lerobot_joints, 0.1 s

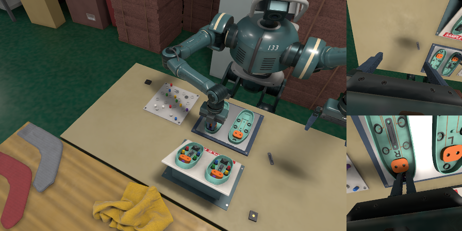R joints 89 20 -86 91 -91 94 69, 465 -41 42, -1 0 -100, -3 100 0, 10. L joints -31 139 39 78 130 -96 19, 471 342 271, -1 -1 -100, 0 -100 1, 110. Torso joints 262. Base. Camera 1094 148 897, -54 -33 -77, -52 86 -1
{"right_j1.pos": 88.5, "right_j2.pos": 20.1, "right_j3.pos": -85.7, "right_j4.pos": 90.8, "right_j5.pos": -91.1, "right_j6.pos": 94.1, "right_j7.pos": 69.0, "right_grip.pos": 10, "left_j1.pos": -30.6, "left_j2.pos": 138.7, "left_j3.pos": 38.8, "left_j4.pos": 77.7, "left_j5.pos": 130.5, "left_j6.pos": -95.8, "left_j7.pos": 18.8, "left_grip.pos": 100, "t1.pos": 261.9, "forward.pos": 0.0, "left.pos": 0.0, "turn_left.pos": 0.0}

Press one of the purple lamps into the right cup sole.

{"right_j1.pos": 88.0, "right_j2.pos": 20.0, "right_j3.pos": -86.0, "right_j4.pos": 90.7, "right_j5.pos": -91.5, "right_j6.pos": 93.6, "right_j7.pos": 68.9, "right_grip.pos": 0, "left_j1.pos": -30.6, "left_j2.pos": 138.7, "left_j3.pos": 38.8, "left_j4.pos": 77.7, "left_j5.pos": 130.5, "left_j6.pos": -95.8, "left_j7.pos": 18.8, "left_grip.pos": 100, "t1.pos": 262.0, "forward.pos": -0.1, "left.pos": -0.2, "turn_left.pos": 0.0}
